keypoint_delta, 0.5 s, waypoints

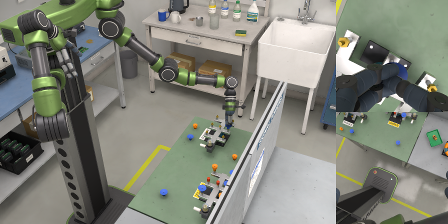R -373 680 1214, 39 92 5, 1 5 -100, 126, tips 0 -75 146, 12 74 147, -12 74 147. L 301 1301 1590, 1 100 0, -6 0 -100, 0, tips 0 -2 140, 12 -1 142, -12 2 142. Base. Camera 2285, -2 61 80, 100 3 0

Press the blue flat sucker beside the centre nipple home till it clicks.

R506500500500500500500500500 L500492497500500502500500502t500480486i500517491m500517491 B500500500
